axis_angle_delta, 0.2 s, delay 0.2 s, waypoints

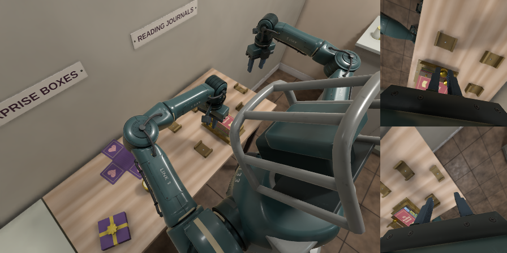R 478 -430 178, 0 -2 -100, -24 -97 2, 51. L 384 -88 123, -1 0 -100, 96 29 -1, 17. Base. Camera 33 274 822, 46 -34 -82, -60 -80 -1

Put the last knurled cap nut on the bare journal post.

right position: 0.0 0.0 0.0
left position: -2.4 -5.7 0.5; rotation: 0.01 0.00 1.00 16.5; gripper: 0.9
base: 0.0 0.0 0.0
